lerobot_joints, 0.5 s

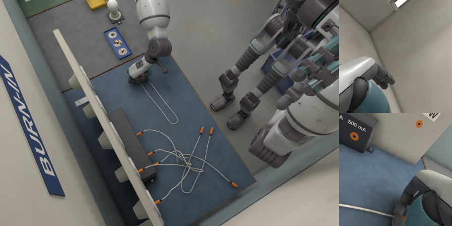R joints 94 62 -104 120 26 -70 101, 622 -294 799, 0 1 -100, 92 -39 0, 0, tips 24 49 132, 28 67 135, 8 54 84. L joints 93 15 5 128 18 -87 6, 640 270 1645, 96 -6 -27, -27 2 -96, 119, tips 21 14 152, 30 -130 154, 6 -130 154. Torso joints 480. Base. Camera 912 285 2021, -23 -27 -94, -79 62 2
{"right_j1.pos": 94.1, "right_j2.pos": 62.3, "right_j3.pos": -104.1, "right_j4.pos": 120.0, "right_j5.pos": 26.2, "right_j6.pos": -70.5, "right_j7.pos": 100.8, "right_grip.pos": 0, "right_thumb_x.pos": 24.1, "right_thumb_y.pos": 49.2, "right_thumb_z.pos": 131.8, "right_index_x.pos": 27.6, "right_index_y.pos": 67.4, "right_index_z.pos": 134.5, "right_middle_x.pos": 8.4, "right_middle_y.pos": 54.1, "right_middle_z.pos": 83.6, "left_j1.pos": 93.4, "left_j2.pos": 15.1, "left_j3.pos": 5.0, "left_j4.pos": 128.2, "left_j5.pos": 18.2, "left_j6.pos": -86.7, "left_j7.pos": 6.3, "left_grip.pos": 100, "left_thumb_x.pos": 21.4, "left_thumb_y.pos": 13.6, "left_thumb_z.pos": 151.9, "left_index_x.pos": 30.0, "left_index_y.pos": -129.7, "left_index_z.pos": 153.6, "left_middle_x.pos": 5.8, "left_middle_y.pos": -130.2, "left_middle_z.pos": 154.5, "t1.pos": 480.1, "forward.pos": 0.0, "left.pos": 0.0, "turn_left.pos": 0.0}

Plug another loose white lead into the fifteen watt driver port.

{"right_j1.pos": 94.7, "right_j2.pos": 62.9, "right_j3.pos": -103.9, "right_j4.pos": 120.6, "right_j5.pos": 26.7, "right_j6.pos": -69.7, "right_j7.pos": 98.9, "right_grip.pos": 0, "right_thumb_x.pos": 28.1, "right_thumb_y.pos": 72.8, "right_thumb_z.pos": 117.1, "right_index_x.pos": 32.6, "right_index_y.pos": 44.4, "right_index_z.pos": 118.5, "right_middle_x.pos": 8.5, "right_middle_y.pos": 55.1, "right_middle_z.pos": 79.3, "left_j1.pos": 93.4, "left_j2.pos": 15.1, "left_j3.pos": 5.0, "left_j4.pos": 128.3, "left_j5.pos": 18.2, "left_j6.pos": -86.8, "left_j7.pos": 6.3, "left_grip.pos": 100, "left_thumb_x.pos": 21.4, "left_thumb_y.pos": 13.5, "left_thumb_z.pos": 151.9, "left_index_x.pos": 30.0, "left_index_y.pos": -129.6, "left_index_z.pos": 153.6, "left_middle_x.pos": 5.8, "left_middle_y.pos": -130.1, "left_middle_z.pos": 154.5, "t1.pos": 480.0, "forward.pos": 0.0, "left.pos": 0.0, "turn_left.pos": 0.0}
